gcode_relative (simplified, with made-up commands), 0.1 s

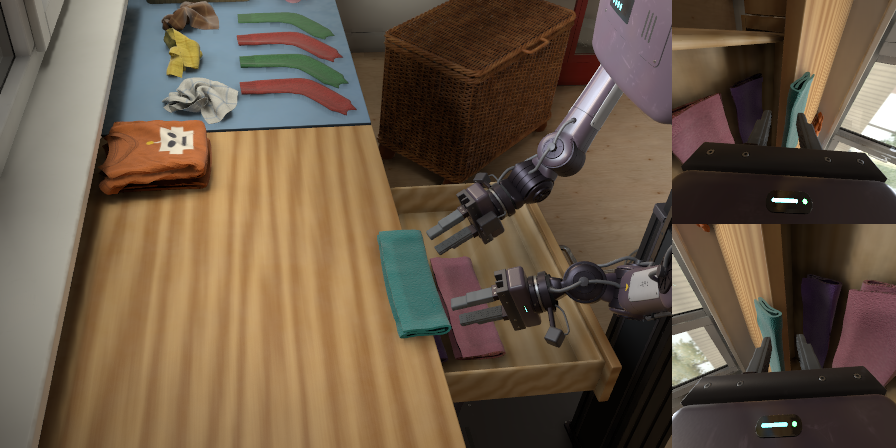R 284 -184 774, 87 21 -45, -46 0 -89, 36. L 286 1 775, 87 -21 -44, 45 0 89, 36. Base. Camera 645 842 1717, -12 -75 -65, -99 13 3

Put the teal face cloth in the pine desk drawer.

T1 G91 G1 X-0.1 Y0.1 Z-1.0
T2 G91 G1 X-0.1 Y0.0 Z-0.6
